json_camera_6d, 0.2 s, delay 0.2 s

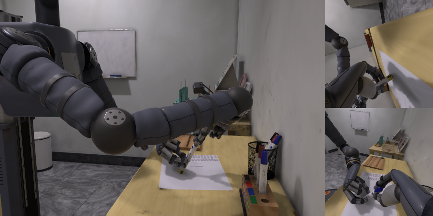R 111 102 841, -45 80 39, 26 -29 92, 5, tips 16 36 124, 23 55 125, 6 56 124, -10 43 56, -22 42 51. L 71 168 870, 82 50 -27, 40 -16 90, 11, tips 16 -34 125, 24 -59 125, 7 -59 124, -10 -43 56, -22 -41 51. Base. Camera 354, 0 -99 -16
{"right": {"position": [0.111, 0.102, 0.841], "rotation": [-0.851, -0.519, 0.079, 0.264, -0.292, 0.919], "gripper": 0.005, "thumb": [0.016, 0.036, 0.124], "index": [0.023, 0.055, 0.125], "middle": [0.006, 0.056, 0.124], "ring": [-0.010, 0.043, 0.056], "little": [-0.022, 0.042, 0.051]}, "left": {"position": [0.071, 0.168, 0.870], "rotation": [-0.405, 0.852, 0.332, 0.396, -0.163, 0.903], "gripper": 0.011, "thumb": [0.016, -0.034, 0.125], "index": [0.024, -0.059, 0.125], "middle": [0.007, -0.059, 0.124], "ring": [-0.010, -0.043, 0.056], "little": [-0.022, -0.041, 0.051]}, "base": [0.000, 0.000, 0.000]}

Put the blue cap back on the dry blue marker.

{"right": {"position": [0.107, 0.109, 0.843], "rotation": [-0.847, -0.526, 0.080, 0.262, -0.282, 0.923], "gripper": 0.000, "thumb": [0.018, 0.058, 0.115], "index": [0.021, 0.044, 0.120], "middle": [0.005, 0.046, 0.120], "ring": [-0.010, 0.044, 0.056], "little": [-0.022, 0.042, 0.051]}, "left": {"position": [0.072, 0.168, 0.870], "rotation": [-0.406, 0.852, 0.332, 0.396, -0.163, 0.904], "gripper": 0.000, "thumb": [0.018, -0.052, 0.118], "index": [0.022, -0.050, 0.121], "middle": [0.006, -0.053, 0.122], "ring": [-0.010, -0.044, 0.056], "little": [-0.021, -0.041, 0.051]}, "base": [0.000, 0.000, 0.000]}
